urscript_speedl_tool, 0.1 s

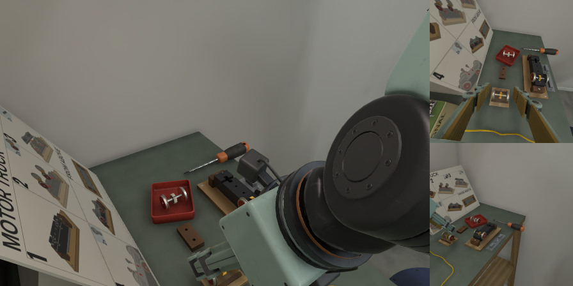R 15 393 303, -33 81 48, 82 0 57, 72. Camera 477, 0 54 84, 100 0 0

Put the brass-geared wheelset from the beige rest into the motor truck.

speedl(in_tool([-0.052, -0.002, 0.070, 0.00, 0.00, 0.00]), a=5)
rq_move(156)
